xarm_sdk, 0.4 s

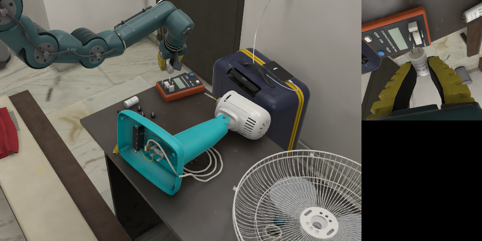R 527 120 879, 7 43 -90, -98 18 0, 19. Base. Camera -161 -921 1764, 43 60 -68, 81 -58 0
arm.set_servo_cartesian([526.6, 119.7, 878.7, 179.8, 25.6, -100.3])
arm.set_gripper_position(180)
base.move(0.0, 0.0, 0.0)

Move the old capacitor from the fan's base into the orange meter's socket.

arm.set_servo_cartesian([526.9, 119.8, 854.1, 179.8, 25.6, -100.3])
arm.set_gripper_position(76)
base.move(0.0, -0.2, 0.0)
